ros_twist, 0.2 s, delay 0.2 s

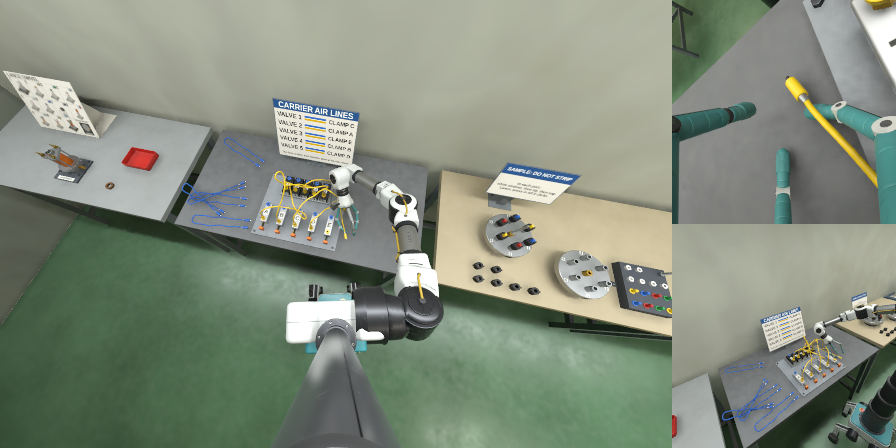R 425 -99 22, -66 -20 -73, 69 22 -69, 54, tips 0 -39 201, 27 14 201, -27 14 201. Base. Head -2 69. Camera 33 -8 1138, 36 -1 -93, -4 -100 0

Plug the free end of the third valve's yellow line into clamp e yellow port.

twist: {linear: {x: 0.000, y: 0.000, z: 0.043}, angular: {x: 0.15, y: -0.47, z: 0.00}}
gripper: {position: 0.076}
thumb: {thumb_x: 0.000, thumb_y: -0.016, thumb_z: 0.001}
index: {index_x: 0.017, index_y: 0.000, index_z: -0.005}
middle: {middle_x: -0.017, middle_y: 0.000, middle_z: -0.005}
cmd_vel: {linear: {x: 0.000, y: 0.000}, angular: {z: 0.00}}
head: {pan: 0.00, tilt: 0.00}
